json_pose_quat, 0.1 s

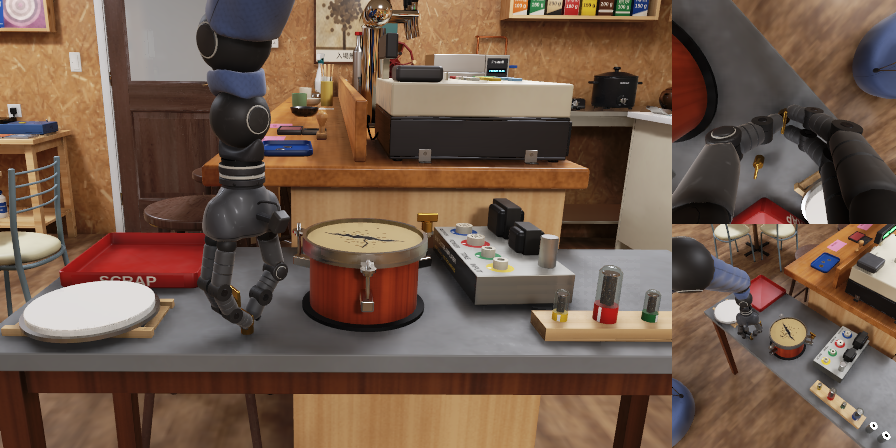R 327 -739 40, 1 0 -100, -18 98 0, 1, tips 0 -12 176, 15 13 178, -15 10 178. Base. Camera -358 -455 369, 82 -51 -27, -53 -85 1
{"arm": {"position": [0.327, -0.739, 0.040], "rotation": [0.003, -0.091, 0.996, 0.000], "gripper": 0.001, "thumb": [0.000, -0.012, 0.176], "index": [0.015, 0.013, 0.178], "middle": [-0.015, 0.010, 0.178]}, "base": [0.000, 0.000, 0.000]}

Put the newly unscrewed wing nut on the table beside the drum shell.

{"arm": {"position": [0.326, -0.739, 0.036], "rotation": [0.004, -0.091, 0.996, -0.001], "gripper": 0.000, "thumb": [0.000, -0.004, 0.173], "index": [0.015, 0.008, 0.176], "middle": [-0.015, 0.004, 0.176]}}
